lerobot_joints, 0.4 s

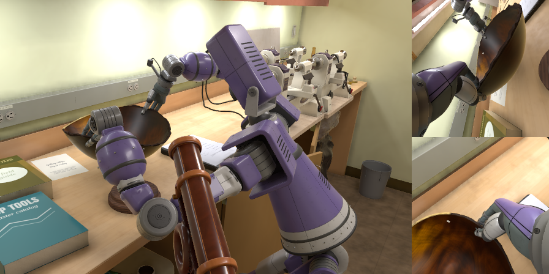R joints -25 134 73 99 95 -79 139, 582 -158 194, 31 60 -74, 28 -80 -53, 0, tips 16 40 124, 21 55 125, 4 52 124, -12 49 122. L joints 85 50 -18 105 85 -72 -49, 585 209 201, 64 -11 -76, -20 93 -30, 0, tips 15 -36 124, 21 -48 125, 4 -53 124, -13 -54 121. Torso joints 378. Camera -70 1194 662, 26 -90 -35, -95 -30 7
{"right_j1.pos": -25.3, "right_j2.pos": 134.3, "right_j3.pos": 72.6, "right_j4.pos": 99.0, "right_j5.pos": 95.3, "right_j6.pos": -78.9, "right_j7.pos": 139.4, "right_grip.pos": 0, "right_thumb_x.pos": 15.7, "right_thumb_y.pos": 39.8, "right_thumb_z.pos": 123.6, "right_index_x.pos": 21.2, "right_index_y.pos": 54.6, "right_index_z.pos": 125.5, "right_middle_x.pos": 4.0, "right_middle_y.pos": 51.5, "right_middle_z.pos": 124.4, "right_ring_x.pos": -12.4, "right_ring_y.pos": 49.4, "right_ring_z.pos": 122.0, "left_j1.pos": 85.0, "left_j2.pos": 49.8, "left_j3.pos": -18.3, "left_j4.pos": 104.8, "left_j5.pos": 85.0, "left_j6.pos": -71.6, "left_j7.pos": -48.6, "left_grip.pos": 0, "left_thumb_x.pos": 14.9, "left_thumb_y.pos": -36.2, "left_thumb_z.pos": 124.1, "left_index_x.pos": 21.4, "left_index_y.pos": -48.3, "left_index_z.pos": 125.0, "left_middle_x.pos": 4.1, "left_middle_y.pos": -53.1, "left_middle_z.pos": 124.1, "left_ring_x.pos": -12.7, "left_ring_y.pos": -54.2, "left_ring_z.pos": 121.2, "t1.pos": 377.8}

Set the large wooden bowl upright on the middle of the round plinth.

{"right_j1.pos": -23.7, "right_j2.pos": 139.0, "right_j3.pos": 72.8, "right_j4.pos": 106.3, "right_j5.pos": 96.0, "right_j6.pos": -77.6, "right_j7.pos": 150.2, "right_grip.pos": 0, "right_thumb_x.pos": 16.6, "right_thumb_y.pos": 72.9, "right_thumb_z.pos": 105.6, "right_index_x.pos": 18.8, "right_index_y.pos": 28.8, "right_index_z.pos": 111.6, "right_middle_x.pos": 4.6, "right_middle_y.pos": 44.8, "right_middle_z.pos": 121.1, "right_ring_x.pos": -12.4, "right_ring_y.pos": 50.2, "right_ring_z.pos": 122.0, "left_j1.pos": 73.9, "left_j2.pos": 59.8, "left_j3.pos": -7.4, "left_j4.pos": 108.0, "left_j5.pos": 94.1, "left_j6.pos": -70.8, "left_j7.pos": -53.1, "left_grip.pos": 0, "left_thumb_x.pos": 22.3, "left_thumb_y.pos": -74.0, "left_thumb_z.pos": 103.2, "left_index_x.pos": 18.2, "left_index_y.pos": -27.9, "left_index_z.pos": 114.7, "left_middle_x.pos": 4.4, "left_middle_y.pos": -45.4, "left_middle_z.pos": 120.2, "left_ring_x.pos": -11.9, "left_ring_y.pos": -48.2, "left_ring_z.pos": 118.6, "t1.pos": 377.9}
